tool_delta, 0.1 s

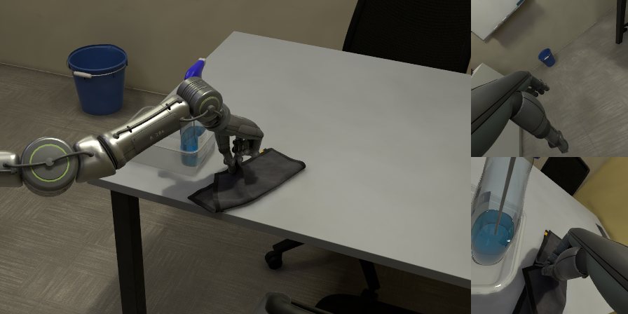R 20 901 1309, 4 100 -4, 72 0 70, 0, tips 18 46 150, 19 64 150, 8 53 75, -12 49 68, -26 49 61. L -1040 936 1740, 0 100 0, -33 0 -94, 114, tips 18 13 147, 25 -124 148, 5 -124 149, -15 -125 145, -33 -123 122. Camera 1694, 1 56 83, 100 -2 0

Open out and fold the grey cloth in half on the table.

R474484464500503499500t505548475i509455475m500500499r500502499l500501499 L500501499500500500500
